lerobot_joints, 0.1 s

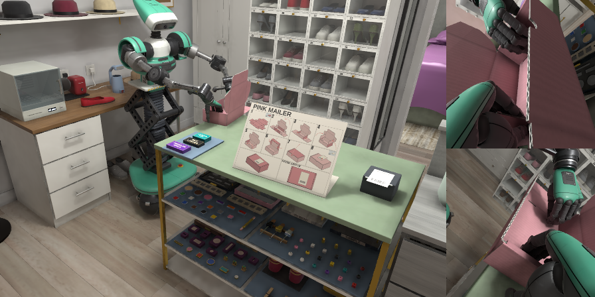R joints 74 7 -30 26 68 -93 -93, 611 -124 878, -1 0 -100, -17 99 1, 45, tips 15 18 124, 21 77 125, 4 78 125, -13 93 123, -28 89 108. L joints 65 40 -73 87 58 -31 -17, 623 82 865, 43 1 -90, -47 85 -22, 0, tips 10 -41 122, 17 -53 124, 4 -52 125, -13 -52 122, -29 -53 110. Torso joints 263. Base. Camera 1798 -1555 1594, -55 71 -44, 79 62 3
{"right_j1.pos": 73.9, "right_j2.pos": 7.3, "right_j3.pos": -30.1, "right_j4.pos": 25.7, "right_j5.pos": 67.6, "right_j6.pos": -92.8, "right_j7.pos": -92.8, "right_grip.pos": 47, "right_thumb_x.pos": 15.0, "right_thumb_y.pos": 17.7, "right_thumb_z.pos": 124.5, "right_index_x.pos": 21.2, "right_index_y.pos": 77.2, "right_index_z.pos": 125.3, "right_middle_x.pos": 4.1, "right_middle_y.pos": 77.8, "right_middle_z.pos": 125.1, "right_ring_x.pos": -12.6, "right_ring_y.pos": 92.6, "right_ring_z.pos": 123.3, "right_little_x.pos": -27.9, "right_little_y.pos": 89.3, "right_little_z.pos": 108.0, "left_j1.pos": 64.7, "left_j2.pos": 39.8, "left_j3.pos": -73.0, "left_j4.pos": 86.9, "left_j5.pos": 57.8, "left_j6.pos": -31.4, "left_j7.pos": -16.7, "left_grip.pos": 0, "left_thumb_x.pos": 10.4, "left_thumb_y.pos": -40.9, "left_thumb_z.pos": 121.9, "left_index_x.pos": 16.6, "left_index_y.pos": -53.1, "left_index_z.pos": 124.3, "left_middle_x.pos": 4.1, "left_middle_y.pos": -52.3, "left_middle_z.pos": 125.1, "left_ring_x.pos": -12.6, "left_ring_y.pos": -51.8, "left_ring_z.pos": 121.9, "left_little_x.pos": -28.9, "left_little_y.pos": -53.5, "left_little_z.pos": 110.1, "t1.pos": 262.7, "forward.pos": 0.0, "left.pos": 0.0, "turn_left.pos": 0.0}

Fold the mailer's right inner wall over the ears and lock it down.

{"right_j1.pos": 76.4, "right_j2.pos": 5.6, "right_j3.pos": -30.3, "right_j4.pos": 20.0, "right_j5.pos": 67.3, "right_j6.pos": -91.7, "right_j7.pos": -95.1, "right_grip.pos": 33, "right_thumb_x.pos": 16.0, "right_thumb_y.pos": 32.5, "right_thumb_z.pos": 121.9, "right_index_x.pos": 20.7, "right_index_y.pos": 69.6, "right_index_z.pos": 124.3, "right_middle_x.pos": 4.1, "right_middle_y.pos": 74.9, "right_middle_z.pos": 125.0, "right_ring_x.pos": -12.6, "right_ring_y.pos": 89.1, "right_ring_z.pos": 121.5, "right_little_x.pos": -27.3, "right_little_y.pos": 92.9, "right_little_z.pos": 107.8, "left_j1.pos": 63.9, "left_j2.pos": 39.1, "left_j3.pos": -73.7, "left_j4.pos": 85.1, "left_j5.pos": 58.7, "left_j6.pos": -30.6, "left_j7.pos": -17.5, "left_grip.pos": 0, "left_thumb_x.pos": 18.9, "left_thumb_y.pos": -70.3, "left_thumb_z.pos": 106.8, "left_index_x.pos": 19.7, "left_index_y.pos": -36.5, "left_index_z.pos": 117.0, "left_middle_x.pos": 4.7, "left_middle_y.pos": -43.5, "left_middle_z.pos": 120.6, "left_ring_x.pos": -11.5, "left_ring_y.pos": -46.0, "left_ring_z.pos": 119.7, "left_little_x.pos": -27.2, "left_little_y.pos": -50.3, "left_little_z.pos": 109.4, "t1.pos": 262.0, "forward.pos": 0.1, "left.pos": 0.0, "turn_left.pos": 0.0}
